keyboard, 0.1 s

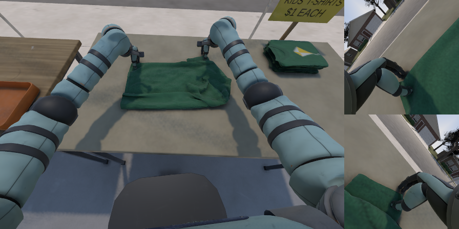R 177 440 587, 0 100 0, -2 0 100, 35, tips 13 15 105, 18 63 105, 3 63 105. L -167 440 515, 0 100 0, -3 0 -100, 36, tips 13 -15 105, 18 -64 105, 3 -63 105. Base. Head -6 49. Camera 453, 2 88 47, 100 -2 0

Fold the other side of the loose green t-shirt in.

R> s1 x9 middle 0 -1 0 L> s1 x10 index 0 1 0 middle 0 1 0
